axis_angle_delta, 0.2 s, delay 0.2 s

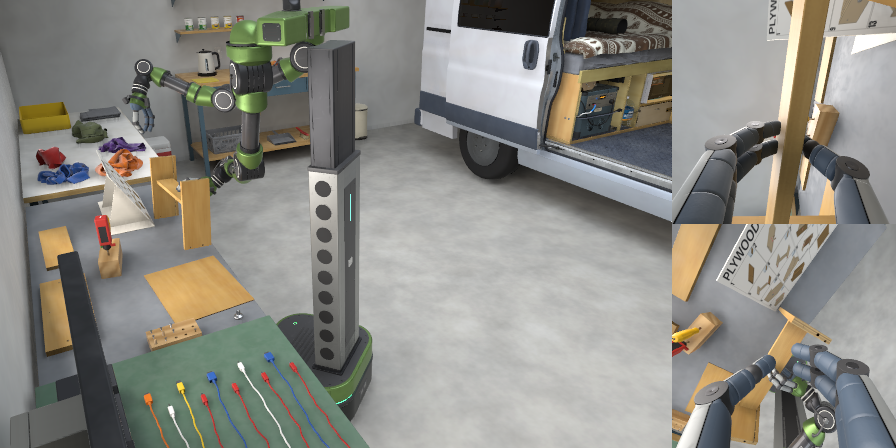R 721 26 443, 0 -5 -100, 3 -100 5, 17, tips 0 -18 145, 12 17 147, -12 17 146. L 554 65 201, 65 76 0, 1 -1 -100, 8, tips 0 15 145, 12 -10 145, -12 -11 145. Base. Camera -811 1781 1045, 33 -84 -43, -93 -36 -1

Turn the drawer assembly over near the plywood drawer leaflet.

right position: -0.1 0.1 0.1; gripper: 1.8; thumb: 0.0 -0.1 0.1; index: 0.0 0.0 0.0; middle: 0.0 0.0 0.0
left position: 0.2 0.0 -0.2; rotation: 0.39 0.92 0.00 0.8; gripper: 0.0; thumb: 0.0 -4.0 -2.7; index: 0.0 3.0 -1.8; middle: 0.0 3.3 -2.1
base: 0.0 0.0 0.0
